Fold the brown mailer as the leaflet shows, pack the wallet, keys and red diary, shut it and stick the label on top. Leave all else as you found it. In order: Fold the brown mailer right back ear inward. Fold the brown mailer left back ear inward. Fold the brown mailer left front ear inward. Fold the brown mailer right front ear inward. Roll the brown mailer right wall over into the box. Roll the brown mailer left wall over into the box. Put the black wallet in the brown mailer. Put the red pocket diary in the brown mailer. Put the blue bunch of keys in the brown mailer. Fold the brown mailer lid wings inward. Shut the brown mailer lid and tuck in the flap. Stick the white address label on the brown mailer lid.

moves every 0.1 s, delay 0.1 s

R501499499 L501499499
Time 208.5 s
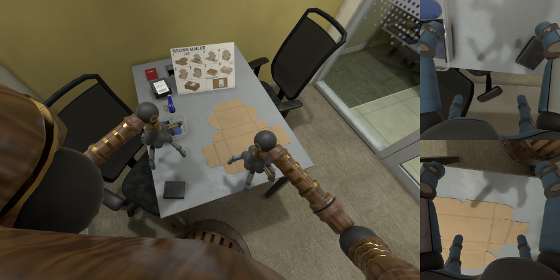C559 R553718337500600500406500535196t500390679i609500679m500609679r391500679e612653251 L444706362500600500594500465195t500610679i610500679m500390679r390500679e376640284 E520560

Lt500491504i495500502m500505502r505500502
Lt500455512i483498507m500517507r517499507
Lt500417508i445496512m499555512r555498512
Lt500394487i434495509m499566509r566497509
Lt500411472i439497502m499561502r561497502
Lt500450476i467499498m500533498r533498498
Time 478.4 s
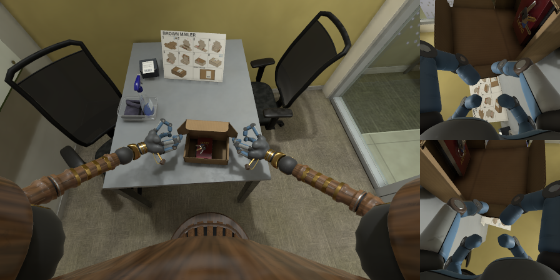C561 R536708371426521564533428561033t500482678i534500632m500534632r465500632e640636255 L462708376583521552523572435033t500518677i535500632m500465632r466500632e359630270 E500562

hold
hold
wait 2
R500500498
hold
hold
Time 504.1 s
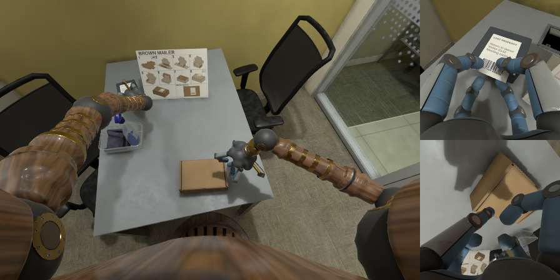C561 R525709333463593503408463508015t500500679i534500632m500534632r466500633e636636270 L376725455440550562526439575035t500527679i528500679m500472679r472500679e412614338 E500562

Lt500495500i494500500m500505500r505500500
L500498498t500495500i494500500m500505500r505500500
Lt500495500i494500500m500505500r505500500
Lt500495500i494500500m500505500r506500500
Lt500495500i494500499m500505500r506500500
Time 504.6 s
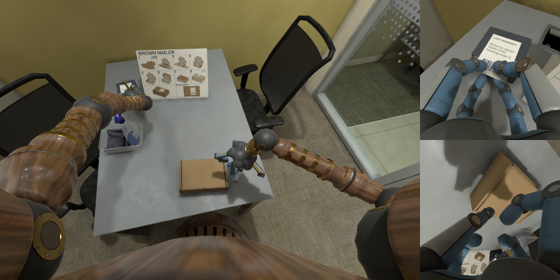C561 R525709333463593503408463508015t500500679i534500632m500534632r466500633e636636270 L376725455440550562526439575022t500520679i520500679m500479679r479500679e412614338 E500562

Lt500495500i493500499m500506500r506500500
Lt500495500i494500500m500506500r506500500
Lt500495500i495500500m500506499r506500499
Lt500495500i500500499m500506499r501501499
Lt500494499m500502499
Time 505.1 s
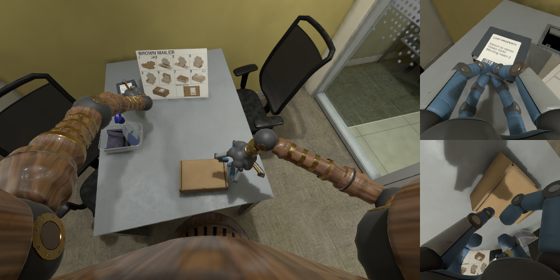C561 R525709333463593503408463508015t500500679i534500632m500534632r466500633e636636270 L376725455440550562526439575007t500512679i513500680m500486680r485499680e411614338 E500562

Lt500497498i493499497m500505497r507501497
Lt500492494i484500492m500514492r517500492
Lt500487491i476500487m500522486r524500486
Lt500485490i475499484m500523485r524501484
Lt500486491i475498484r523502485
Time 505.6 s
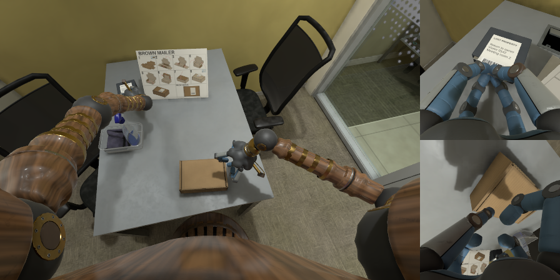C561 R525709333463593503408463508015t500500679i534500632m500534632r466500633e636636270 L376724455439550562526439575002t500510678i512501679m500488679r488499679e411614338 E500562

L500500499m500521487
Lr522502486
Lm500520487
Li475497484
L500500500
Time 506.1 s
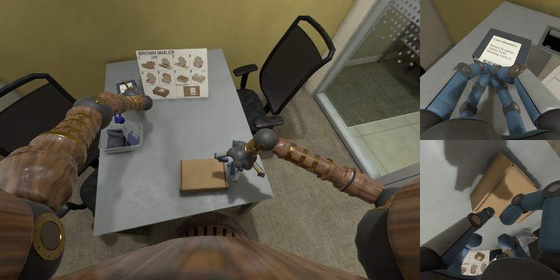C561 R525709333463593503408463508015t500500679i534500632m500534632r466500633e636636271 L375724455439550562526439575001t500509678i512501679m500489678r488499679e412614338 E500562

hold
hold
Li474497483
L499500500
Li474496483
Lr521503487
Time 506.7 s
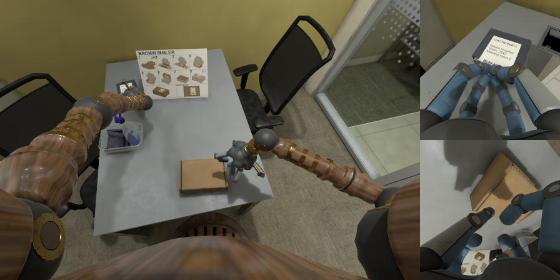C561 R525709333463593503408463508015t500500679i534500632m500534632r466500633e636636271 L375724455439550562526439575000t500509678i512501679m500489678r488499679e412614339 E500562

hold
hold
Lm500519488
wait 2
L499495502i473495482r521504487
L498489503
L497484506m500519488
L496480507i477501485r520503488
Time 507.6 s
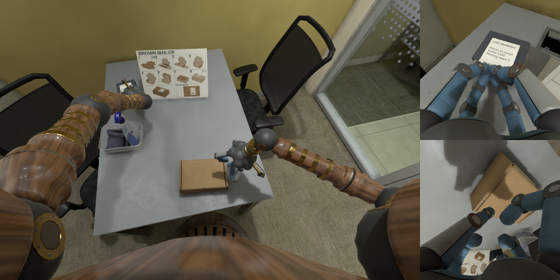C561 R525709333463593503408463508015t500500679i534500632m500534632r466500633e636636271 L375722456439550562526439575000t500509678i511500679m500489678r489500679e410612339 E500562

L497477508
L497475509i477500485
L496476509r519503488
L495476510
L496474509
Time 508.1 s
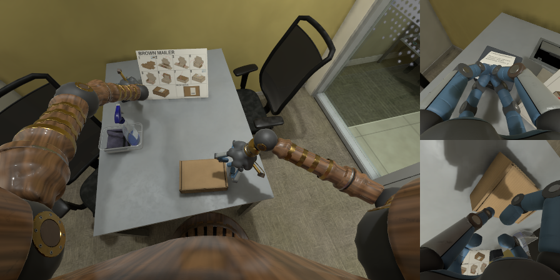C561 R525709333463593503408463508015t500500679i534500632m500534632r466500633e636636270 L373710461440550562526439575000t500509678i511500679m500489678r489500679e405603342 E500562

L498471507
L499466501
L500466496
L501477495
Lt500485491m500518489
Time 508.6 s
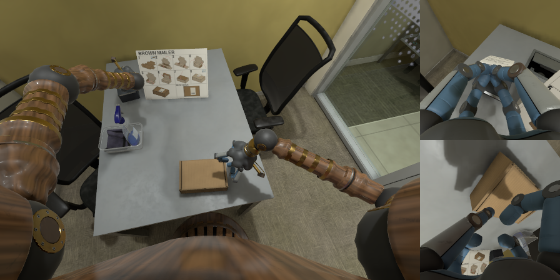C561 R525709333463593503408463508015t500500679i534500632m500534632r466500633e636636270 L372693463440550562526439575000t500509678i511500679m500489678r489500679e395587344 E500562

L501499499
hold
L500499499
hold
hold
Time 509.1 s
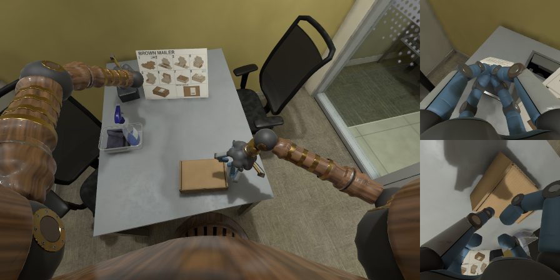C561 R525709333463593503408463509015t500500679i534500632m500534632r466500633e636636270 L373693463440550562526439575000t500509678i511500679m500489678r489500679e395587344 E500562

L500499499
hold
Lt500484490m500517489r518503489
hold
hold
R504496515502494501500 L512489486e495486502
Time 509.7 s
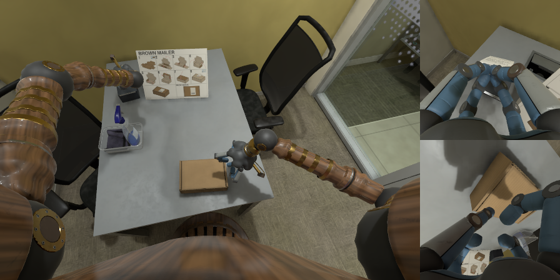C561 R525709333463593503408463508015t500500679i534500632m500534632r466500633e636636270 L372693463440550562526439575000t500509678i511500679m500489678r489499679e395587344 E500562

R509493531504489502500 L525479473501501500500e486472502
R511492539504487503500 L530474469501501501500
R511492540504486504500 L531475468500501501500
R511491540505486504500 L531475468500501501500
R511490540505486503500 L532476468
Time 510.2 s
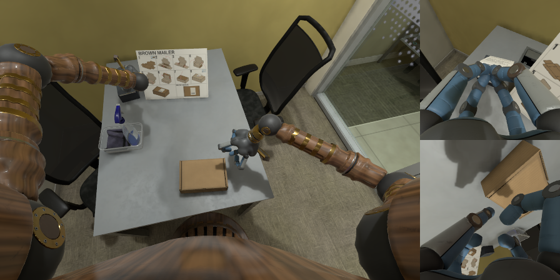C561 R529706348459591501409459489015t500500679i534500632m500534632r466500633e638629281 L384683451441549564528438574000t500509678i511500679m500489678r489499679e388574344 E500562

R510491539505486503500 L534478468500501500500
R510491539505487503500 L536481469t500483489m500517490e504485504
R510491539505487503500 L540487470501501501500e511492507
R511491540505486503500 L545493471e516500509
R511491539505486503500 L548500473e520508510
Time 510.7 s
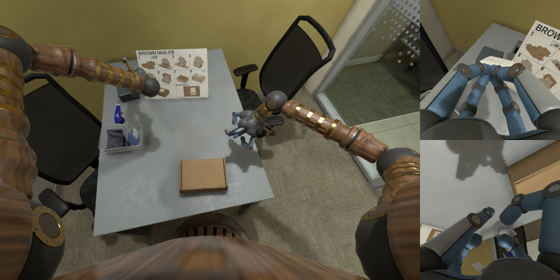C561 R535702370454589497418456462015t500500679i534500632m500534632r466500633e637621297 L403673435443549566530438572000t500509678i511500679m500489678r489499679e386563344 E500562

R511491539505487503500 L550504476500501501500e526513512
R510492539505487503500 L549507476501501501500e529518512
R510492539506486503500 L549508476501501501500e529518511
R510491539506486503500 L549508477t500483488r517503489e532518511
R510491539505487503500 L549508477500501501500
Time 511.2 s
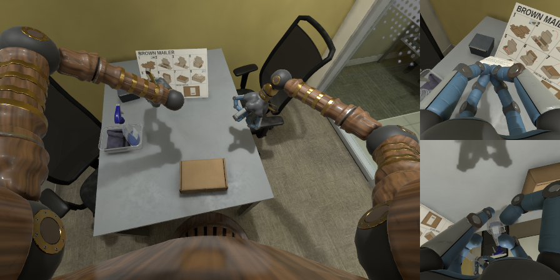C561 R541697392450586491435456438015t500500679i534500632m500534632r466500633e630615311 L430676421443547567532437571000t500509678i511500679m500489678r489499679e398569349 E500562

R510491539505487503500 L549509477501501501500
R509491537505487502500 L549509478501502500500
R505494523504492501500 L548509478
R501497507 L548508477500501501500
R500499499501500500500 L549508476501501501500
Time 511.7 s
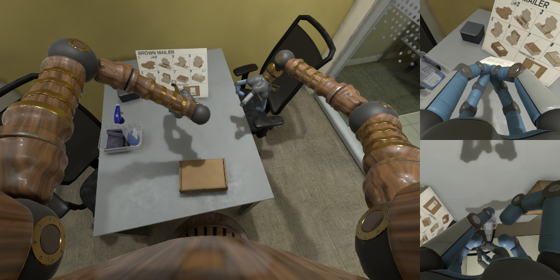C561 R546693411448584486453458422015t500500679i534500632m500534632r466500633e618608325 L456680409445547569534437570000t500509677i511500679m500489678r489499679e416579353 E500562

R500498498 L549508476501502500500m500516490r517503490e551508505
L548508478e554504504
L548508479500501501500e550511499
L547509477500501501500e553508497
L548508477501502500500e553505495
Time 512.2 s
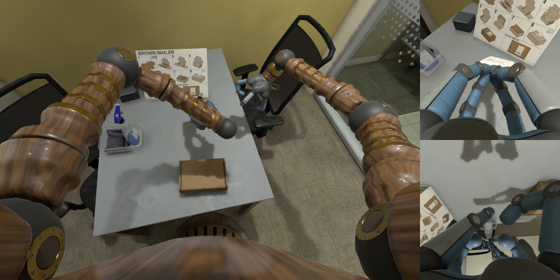C561 R546693412448584486453459422015t500500679i534500632m500534632r466500633e618608326 L486686395446545571537437568000t500509677i511500679m500489678r489499679e448586354 E500562

L549508477
L548508477500501500500
L547508478500502500500
L545508478t500482488m500516491r516502491e550507484
L529504486e537498489
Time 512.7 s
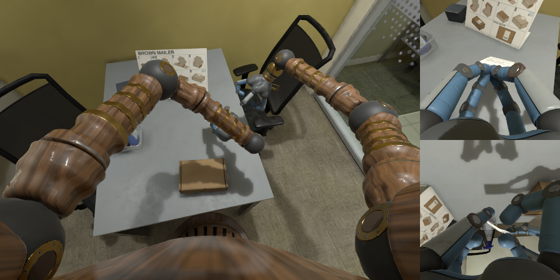C561 R546693412448584486453459422015t500500679i534500632m500534632r466500633e618608326 L510690385448544573539437567000t500509677i511500679m500489678r489499679e468593348 E500562

L510500494e515497496
L498500499
hold
hold
hold
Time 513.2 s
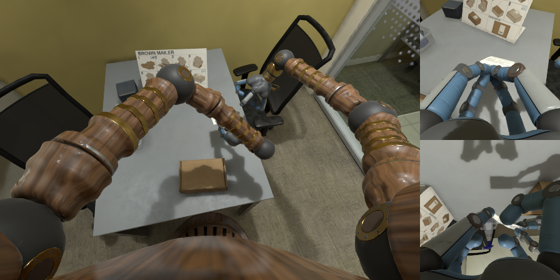C561 R545693412448584486453459422015t500500679i534500632m500534632r466500633e617608326 L517692381448544573540437566000t500508677i511499679m500489678r489499679e477592346 E500562

hold
R499499499
hold
hold
hold
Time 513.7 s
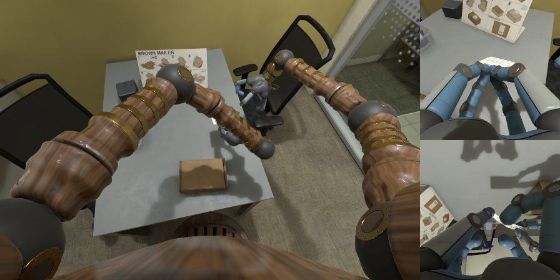C561 R545693412448584486453459422015t500500679i534500632m500534632r466500633e617608326 L517692381448544573540437566000t500508677i511499679m500489678r489499679e477592346 E500562

B498501500
B492505498
R499498498 B482510494
B471516491
B461521489
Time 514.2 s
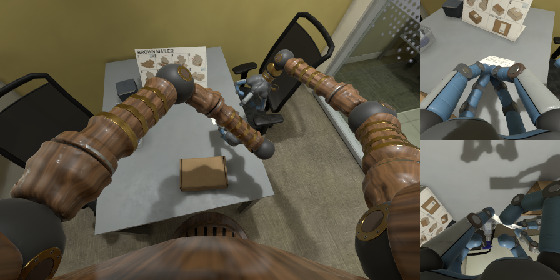C562 R545694410448584486453458422015t500500679i534500632m500534632r466500633e617608326 L517692380448545573540437567000t500508677i511499679m500489678r489499679e476592345 E500562

B454525487
B449528484
B445530483
B443532483
B444532483
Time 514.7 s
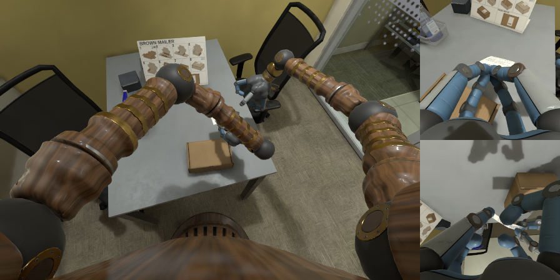C561 R545693412448584486453459422015t500500679i534500632m500534632r466500633e619608330 L517692381448544573540437566000t500508677i511499679m500489678r489499679e478592349 E500562

B446530483
B449528484
B454525486
B462521489
B471516491
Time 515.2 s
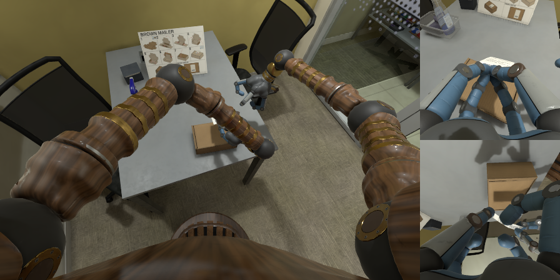C561 R546693413448584487453459422015t500500679i534500632m500534632r466500633e618608330 L518692382448544573540436566000t500508677i511499679m500489678r489499679e478592349 E500562

B480511494
B490505497
hold
hold
L499513505500499500500 B500500500
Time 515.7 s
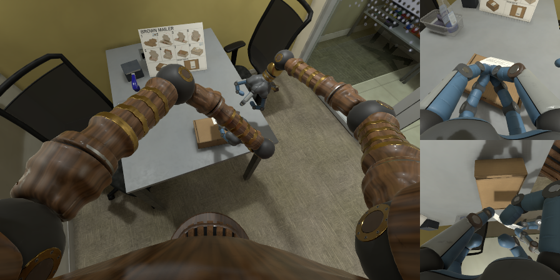C561 R546693413448584486453459422015t500500679i534500632m500534632r466500633e617608327 L518692382448544573540437566000t500508677i511499679m500489678r489499679e478592346 E500562

L498526509
L498531510501498500500
R495499497 L499530510
R483511496 L500527507
R468523495500499500500 L500523502500500499500
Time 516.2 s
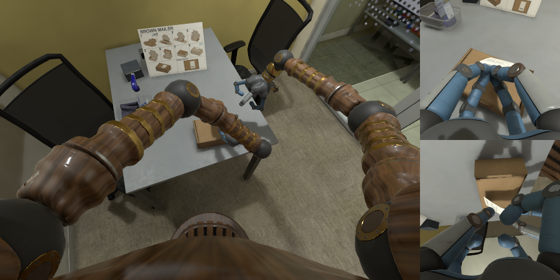C561 R544694412448584487453459422015t500500679i534500632m500534632r466500633e617608326 L517706387446543572538436567000t500508677i511499679m500489678r489499679e481601341 E500562

R460528494500498500500 L500519499
R459527494500498499500 L500517497
R462526494 L499514496
R466526493501499500500 L500512494
R471527493 L501510495
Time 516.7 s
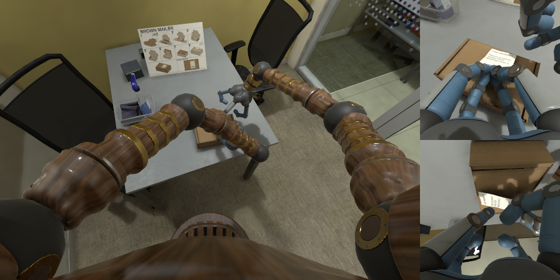C561 R524709409449585484455458421015t500500679i534500632m500534632r466500633e604614330 L518716386446544572537436567000t500508677i511499679m500489678r489499679e484609335 E500562

R476526494 L500509495
R481523494 L499505497
R487519496
R493516497
R498512498
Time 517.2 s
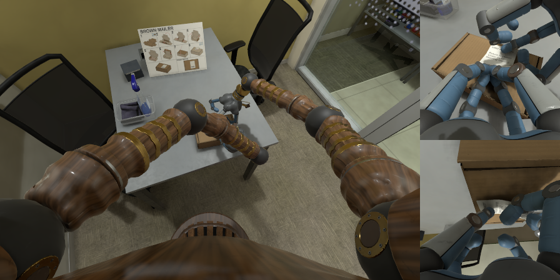C561 R514722407449584484456458420014t500501678i534500632m500534632r466500633e592620331 L518719385446544572538436567000t500508677i511499679m500489678r489499679e486612332 E500562

R500508498500500499500t500497501 Lt500487492m499519488r520502487
Rt500496502
Rt500493504
Rt500490506 L499499499500500500500
Rt500489506
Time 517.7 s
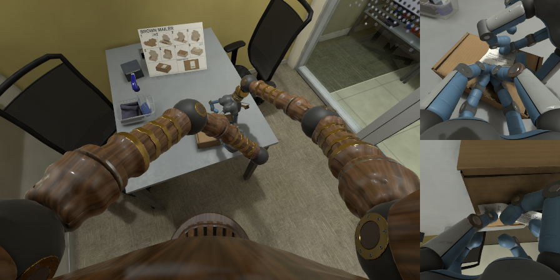C561 R514724408449584484456458421006t500509673i534500632m500534632r466500633e589621332 L518719385446544572538436567000t500509678i511500679m500489678r489499679e486612332 E500562

R499503497t500488507
R499504497t500486508
R499504497t500484509
Rt500482510
Rt500480511
Rt500479511
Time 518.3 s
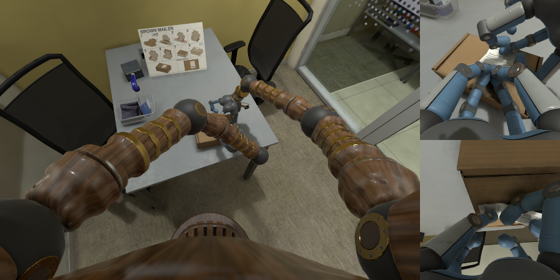C561 R514724408449584484456458421006t500508673i534500632m500534632r466500633e588621332 L518719386446544572538436567000t500509678i511500679m500489678r489499679e486612333 E500562

R499502497
R499491497t500478511
R500480498t500479511
R501482499t500482509
R500491497t500493503
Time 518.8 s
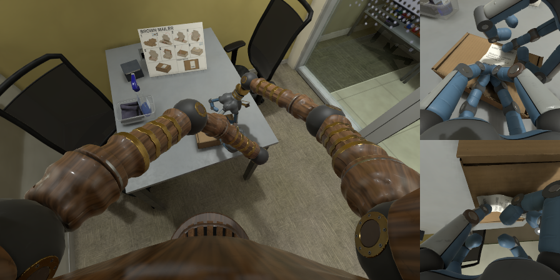C561 R514719407449585484456459421026t500488684i534500632m500534632r466500633e592619332 L518719385446544572538436567000t500509678i511500679m500489678r489499679e486612332 E500562

R500499489t500504498 Lt500484489m499517489r518502489
R503504482t500512495
R502508485t500513494 Lm499517490
R501511494
R499512499t500504498
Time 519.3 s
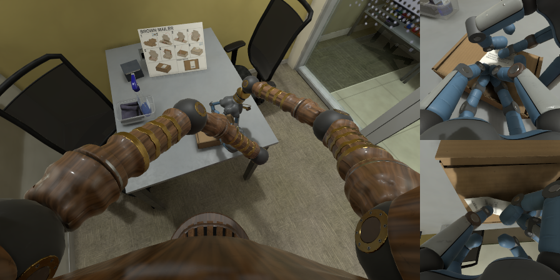C561 R514721402449585485456459420017t500498680i534500632m500534632r466500633e597621329 L518719385446544572538436567000t500508677i511500679m500489678r489499679e485612333 E500562

R499514499 Lt500487492m499519488r520502487
R498511497 Li474500482m499517490r518503489
R498508495t500493504 Li473499482r518504489
R498508494 Lm498516490
R498509494t500490506
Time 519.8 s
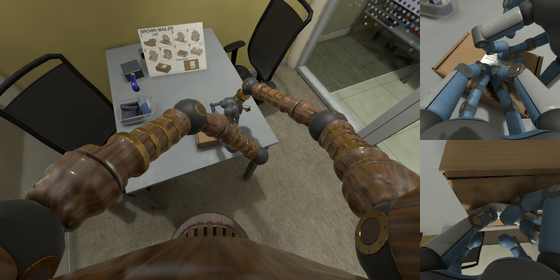C561 R515724404449584485456459421006t500508674i534500632m500534632r466500633e595622329 L518720385446544572538437567000t500509678i511500679m501489678r489498679e486612332 E500562

Rt500488507 Lr518505489
Lm497516491
Rt500486508 Li473498481
Rt500484509 Lr518506489
Rt500483510 Lt500490494i479498487m498512493r514504492
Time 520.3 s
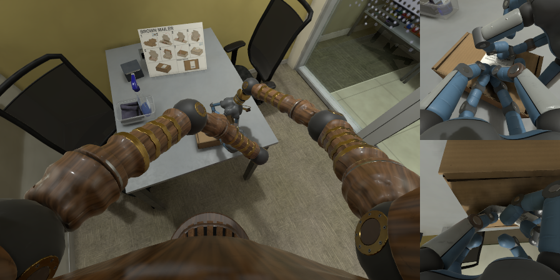C561 R515725404448584485456458421005t500510673i534500632m500534632r466500633e594622329 L518720385446544572538437568000t500509678i511500679m501489678r488497679e486612333 E500562

Rt500481511 Lt500497498i493499496m499504498r505502498
Rt500480511 L499497500t500501500i501500500m500499500r499500500
Rt500479511 Lt500501500i501500500m500499500
Rt500478511 L499497498t500501499i501500499m500499499r499501499
Rt500476512 L500497498500501500500t500502499i501500499m500498499r499502499
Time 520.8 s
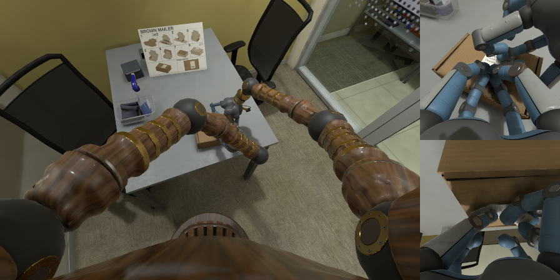C561 R515725404448584484456458421006t500509674i534500632m500534632r466500633e594622329 L518719385446544572538437567004t500511678i514501680m501487679r485496680e486611333 E500562

Rt500474513 L500497498t500505499i505500499m500495499r497503498
Rt500472513 Lt500508501i507500500m500492500r494504498
Rt500472513 L501498497m499494501r494506498
Rt500471513 L503497494t500504501
L504497492r497507500
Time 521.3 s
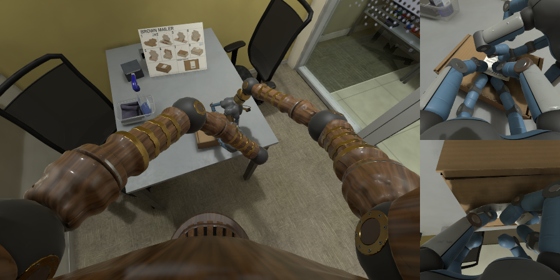C561 R515724404448584484456458421008t500507674i534500632m500534632r466500633e595622329 L518718385446544572538437567019t500519678i520500679m500480678r479495678e485611334 E500562

Rt500471514 L504497490t500501500r499507499
Rt500470514 L501499491r501500500
Rt500469514 L500499491r502498501
Rt500466515 L501499490
L502497484
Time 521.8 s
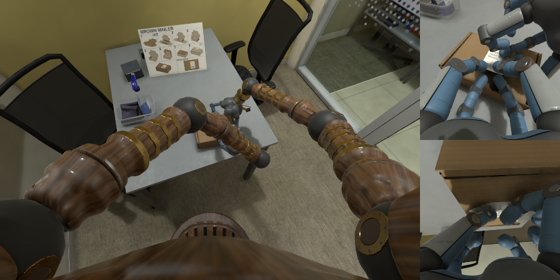C561 R515724404448584484456458421009t500506675i534500632m500534632r466500633e594622330 L519717381447544572539437567021t500520678i521500679m500480679r478500679e486611334 E500562

Rt500465515 L504495477
Rt500463515 L505492471
Rt500463515 L506488467
Rt500462515 L507485464
Rt500461515 L507484465
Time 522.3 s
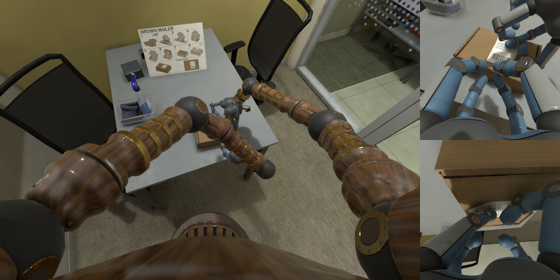C561 R515724404448584484456458421009t500505675i534500632m500534632r466500633e594622330 L522713366447544572538436567021t500520678i521500679m500480679r479500679e487610334 E500562

Rt500461515 L503489478
Rt500463515 L500496493
hold
Rt500465515 L499500501500500500500
Rt500466515
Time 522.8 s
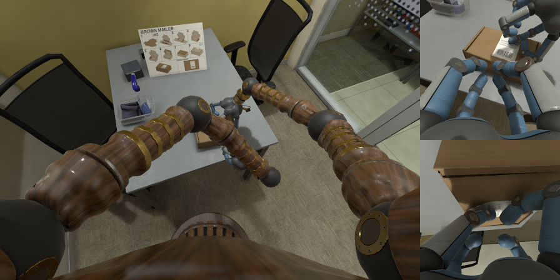C561 R515724404448584484456458421011t500504675i534500632m500534632r466500633e594622330 L524710359447544572538437567021t500520678i521500679m500480679r479500679e489609334 E500562

Rt500467515
Rt500467514
hold
Rt500468514 L499500500
L498501500
Rt500470514
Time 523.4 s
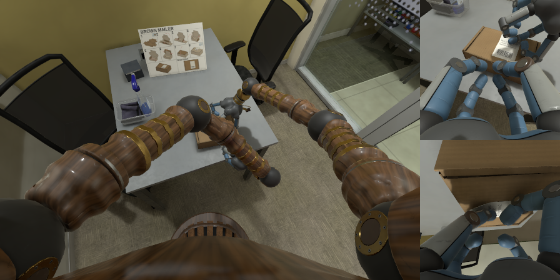C561 R515724404448584484456458421010t500504674i534500632m500534632r466500633e594622330 L524710359447544572539437567021t500520678i521500679m500480679r479500679e489609334 E500562

Rt500471514 L499500500
hold
Rt500472514
R498500496t500469514
R499483496501501499500t500468514
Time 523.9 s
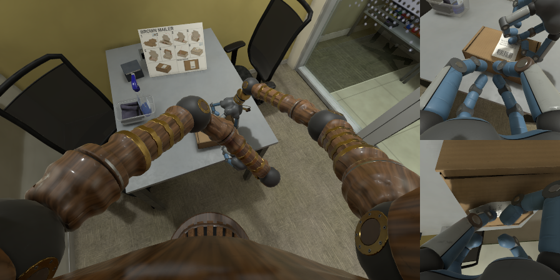C561 R515724404448584484456458421008t500506675i534500632m500534632r466500633e594622330 L523710359447544572539437567021t500520678i521500679m500480679r479500679e488609334 E500562

R500478498t500469512
R501485499t500477507
R498496504t500488503
R495503515t500497501
R494508517t500503499
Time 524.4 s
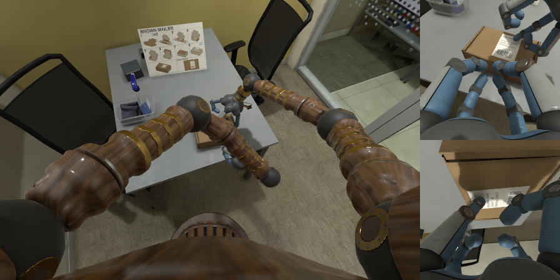C561 R515717403449585485455459421041t500474689i534500632m500534632r466500633e599619329 L523710358447544572539437567021t500520678i521500679m500480679r479500679e488609333 E500562

R496514509t500503499
R498518501t500501500
R498521496t500500501
R497520493t500497502
Rt500493503
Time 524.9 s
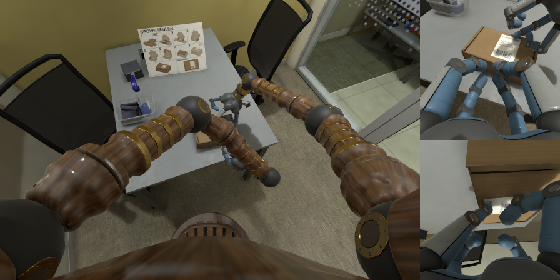C561 R514722410448584486455459421017t500498680i534500632m500534632r466500633e590620333 L523710358447544572539437567021t500520678i521500679m500480679r479500679e488609333 E500562

R497502494t500489506
R497482495t500488507
R497474497t500488506
R499482499t500498501
R501494492t500504498
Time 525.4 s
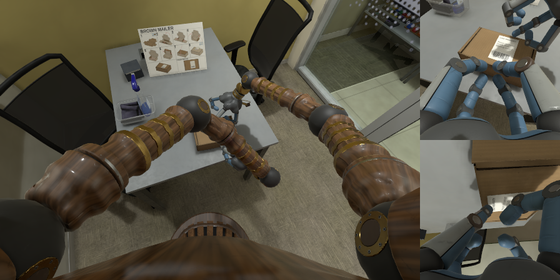C561 R514717408449585485455459421021t500493682i534500632m500534632r466500633e594618332 L523710358447544572539437567021t500520678i521500679m500480679r479500679e488609333 E500562

R503500481t500506497e512508489
R505502474
R505503472t500503498
R503507478
R501515489
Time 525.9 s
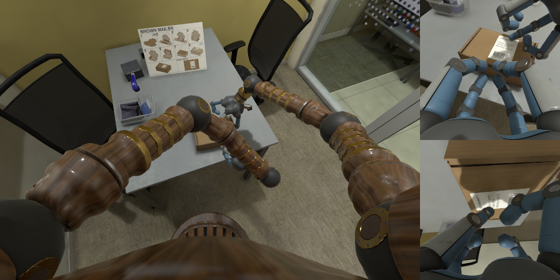C561 R516717398449585486455459421015t500499679i534500632m500534632r466500633e604621325 L523710358447544572539437567021t500520678i521500679m500480679r479500679e488609333 E500562

R499518497
R498517499
R499511499
R500507498t500495503
R499497497t500492505
